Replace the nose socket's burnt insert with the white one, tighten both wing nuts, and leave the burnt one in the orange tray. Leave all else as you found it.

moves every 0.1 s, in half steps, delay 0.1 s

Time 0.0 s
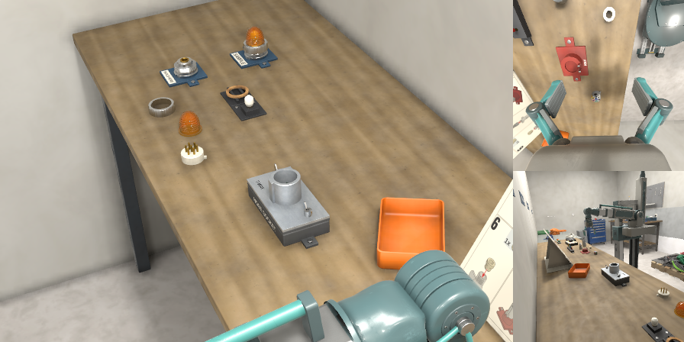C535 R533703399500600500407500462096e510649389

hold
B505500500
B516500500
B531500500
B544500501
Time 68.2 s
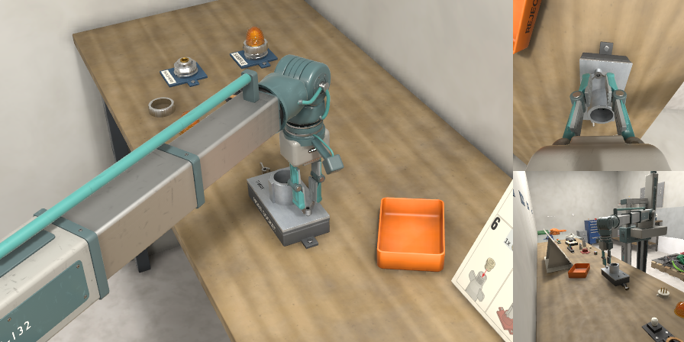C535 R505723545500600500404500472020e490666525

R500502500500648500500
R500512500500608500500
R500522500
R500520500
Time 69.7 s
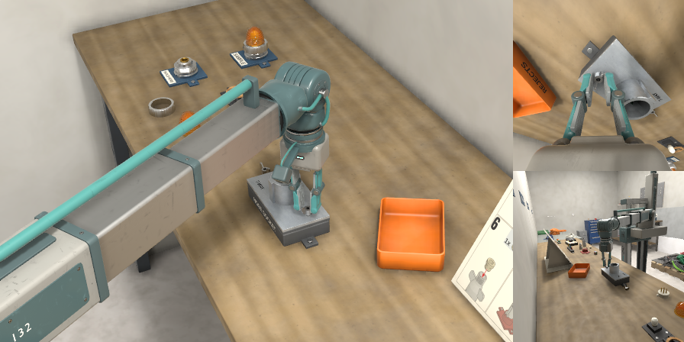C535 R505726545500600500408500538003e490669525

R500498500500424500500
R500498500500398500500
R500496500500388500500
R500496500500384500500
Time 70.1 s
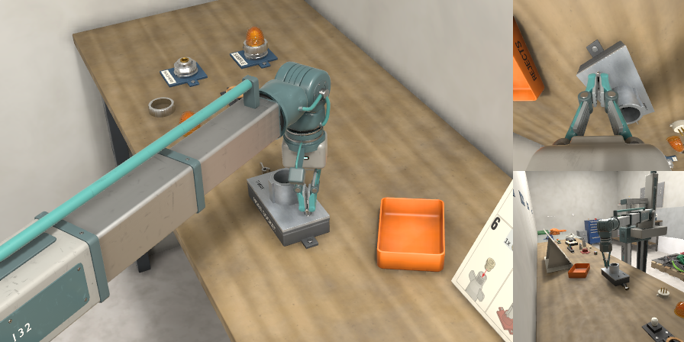C535 R505726545500600500400500498002e490668525

R500496500500388500500
R500496500500418500500
hold
hold
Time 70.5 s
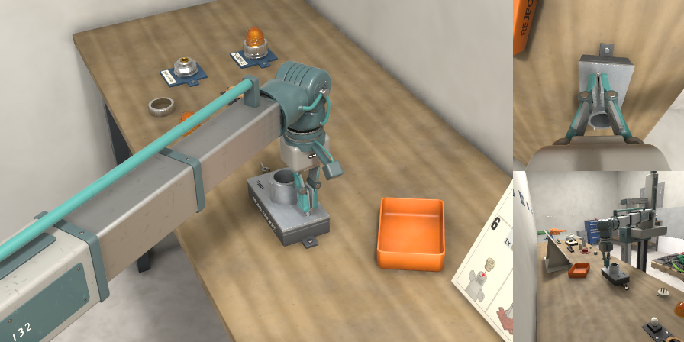C535 R505726545500600500418500443002e490668525

R500500500
hold
hold
R500482500
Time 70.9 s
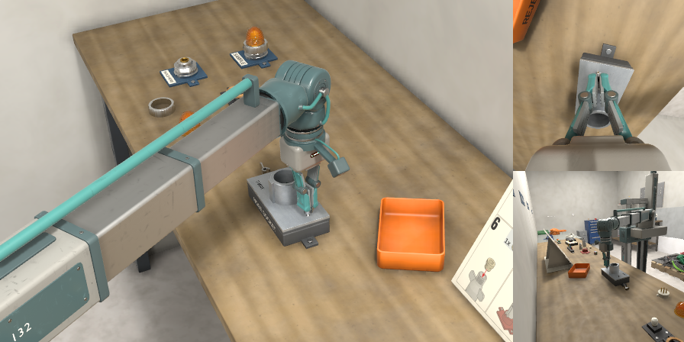C535 R505726545500600500419500441002e490668525

R502468495
R509470478
R518488454
R528522433
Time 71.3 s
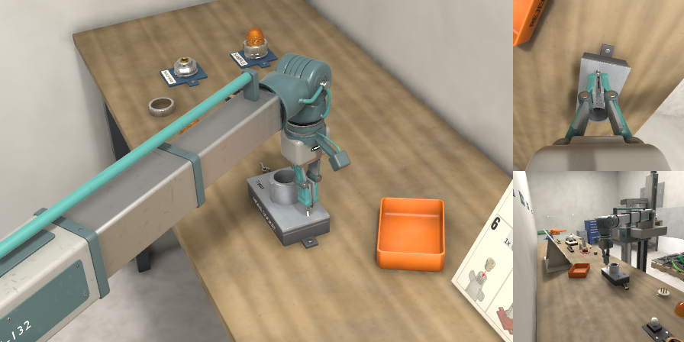C535 R506722542500600500419500441002e491664522

R531552424
R527568431
R522570448
R512560468
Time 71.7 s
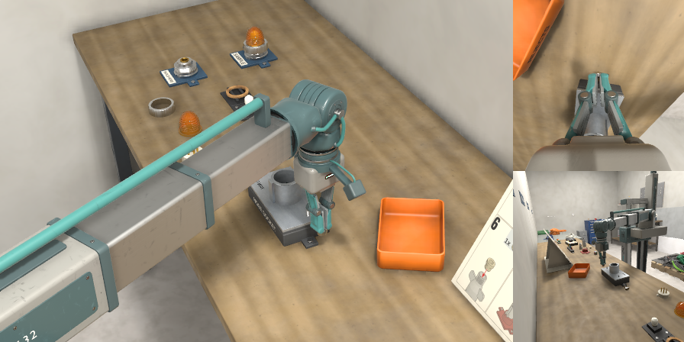C535 R511731531500600500419500441002e495673511

R507546485
R502530495
hold
hold
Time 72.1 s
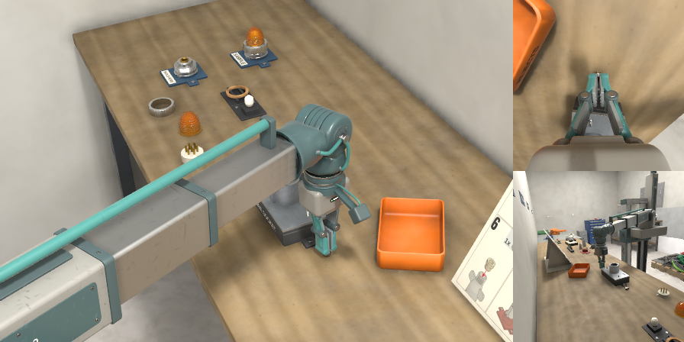C535 R512737529500600500419500441002e495678510

hold
R500502500500500500540
R500502500500500500540
R500502500500500500540
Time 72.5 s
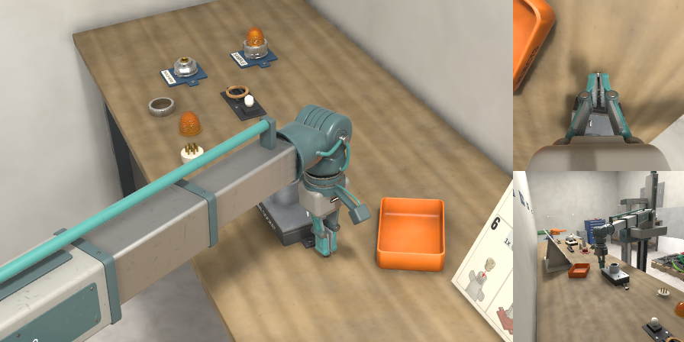C535 R512737529500600500419500441018e495678510

R498502501500500500540
R500500500500500500540
R500498500500500500532
hold
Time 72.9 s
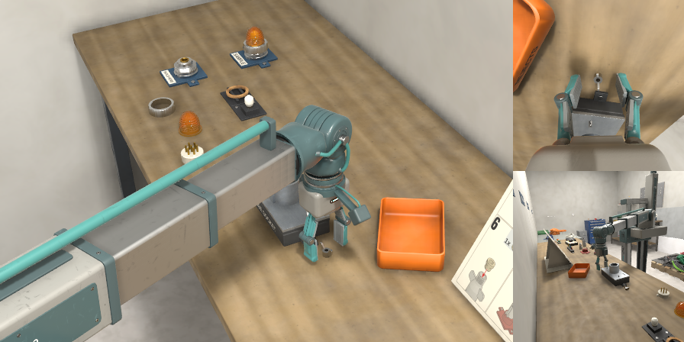C535 R512737529500600500419500441067e495678510

R500500500
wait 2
R500490500
R500474500
R498456505500506500500
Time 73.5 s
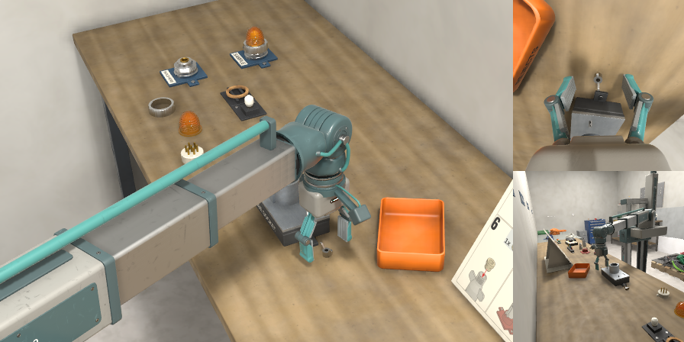C535 R512736529500600500419500441070e495677510

R493444515500520500500
R485440529500550500500
R476440546500586500500
R468442562500614500500
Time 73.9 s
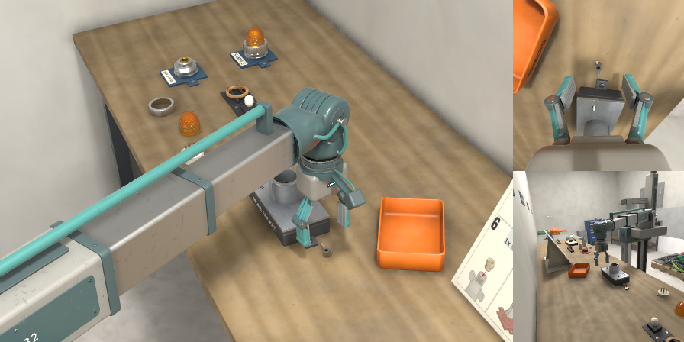C535 R509726533500600500407500462070e494668513

R462446574500628500500
R457450583500634500500
R455456585500636500500
R457466583500636500500
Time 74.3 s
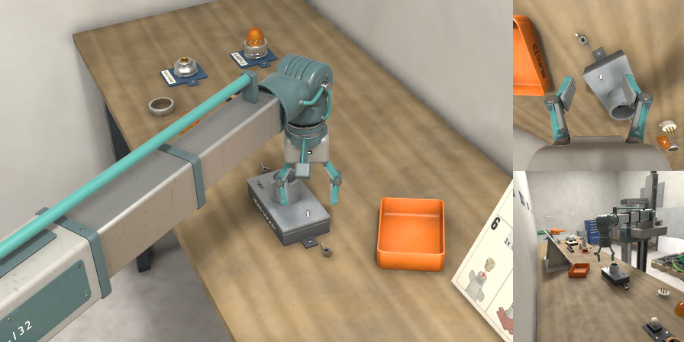C535 R504718544500600500403500526070e488661525

R461476577500638500500
R467492564500622500500
R475516549501592502500
R483536531501558502500
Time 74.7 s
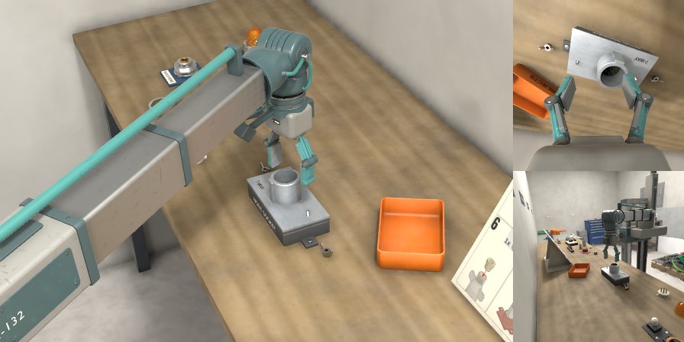C535 R497716557500600499451501587070e483659536

R491552518
R496556508
R499554503
R500542500
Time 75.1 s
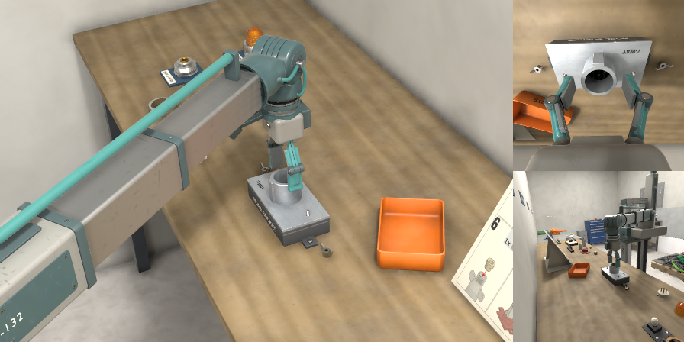C535 R496724559500600500462500593070e483667538

R500524500
hold
hold
hold
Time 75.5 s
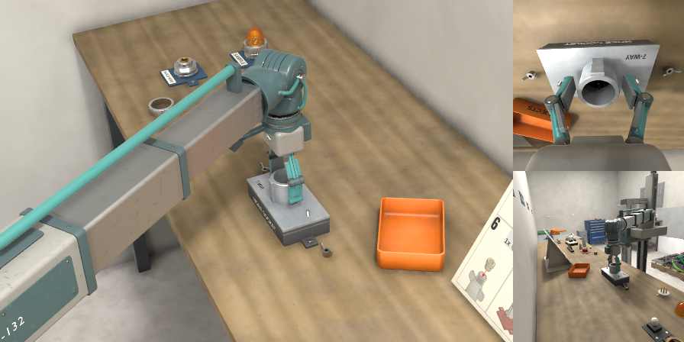C535 R496727559499600500462500593070e483669538

hold
R500500500500500500460
R500500500500500500460
R500500500500500500460
hold
R500500500500500500460
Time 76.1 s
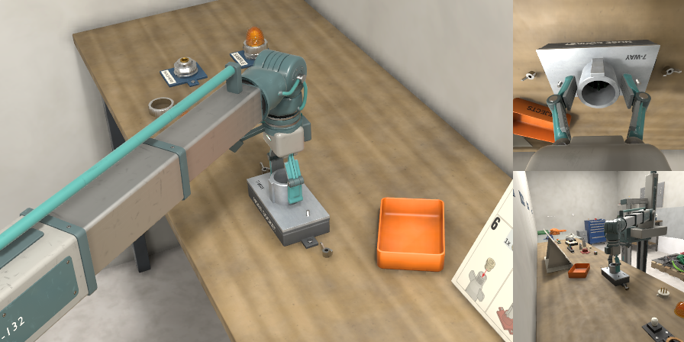C535 R496727559499600500462500593054e483670538

R500500500500500500490
R500500500500500500490
R500500500500500500490
R500490500
R500474500
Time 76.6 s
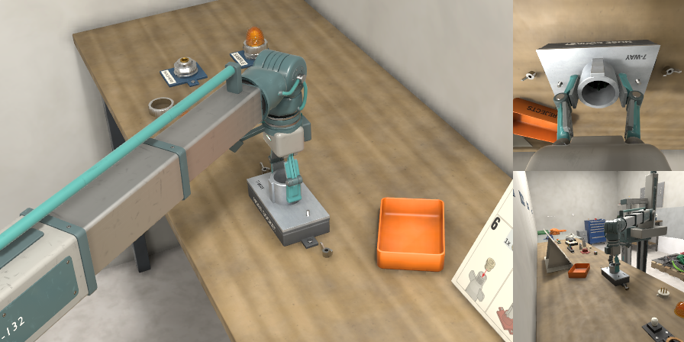C535 R496727559499600500462500593054e483669538

R500452500
R499436498
R487428494
R465430485
